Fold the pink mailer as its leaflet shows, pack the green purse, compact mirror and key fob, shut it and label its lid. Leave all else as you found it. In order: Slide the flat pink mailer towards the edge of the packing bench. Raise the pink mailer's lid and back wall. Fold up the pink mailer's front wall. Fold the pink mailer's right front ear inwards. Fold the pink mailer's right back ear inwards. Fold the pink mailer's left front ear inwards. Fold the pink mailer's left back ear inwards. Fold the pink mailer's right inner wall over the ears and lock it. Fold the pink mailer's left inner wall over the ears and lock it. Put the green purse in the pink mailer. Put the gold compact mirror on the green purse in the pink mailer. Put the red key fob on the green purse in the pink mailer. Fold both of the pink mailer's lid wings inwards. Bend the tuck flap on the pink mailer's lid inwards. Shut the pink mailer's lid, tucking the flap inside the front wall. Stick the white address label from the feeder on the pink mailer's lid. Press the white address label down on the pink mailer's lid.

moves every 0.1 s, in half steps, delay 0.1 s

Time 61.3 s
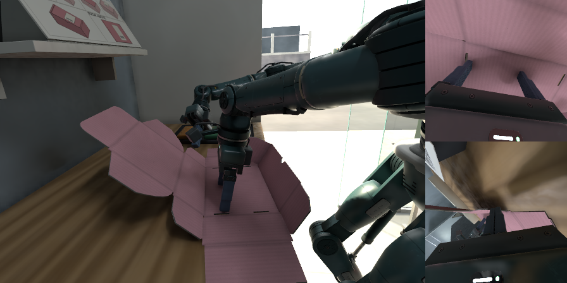C518 R477565440488562423542574553000e557518500 L498575376482598500498500600100e545502314

R461510490
R475512469
R495518432
R515512431500500500500
R533492465498500499500
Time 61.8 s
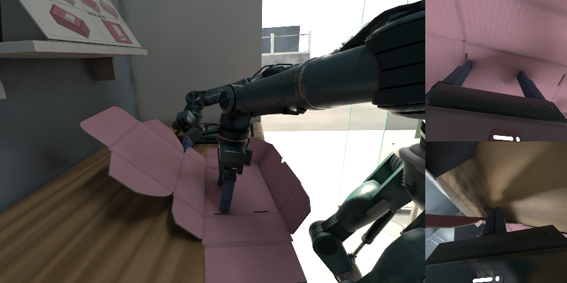C518 R471568430488561422542574552000e551519483 L498575376482598500498500600100e545502314

R546478500496502499500e528496598
R559482506497500501500 L503516499
R568492502
R575506493504496505500
R576516484511494509500
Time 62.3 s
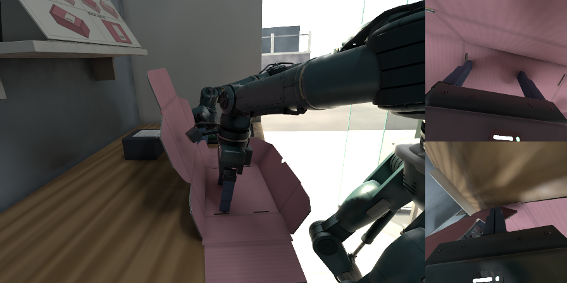C518 R485564429487560421541576551000e558519503 L498575376482598500498500600100e545503314

R562512472519492518500
R542502463531490526500
R523498462542490531500
R511494466548490530500
R502494472550492526500
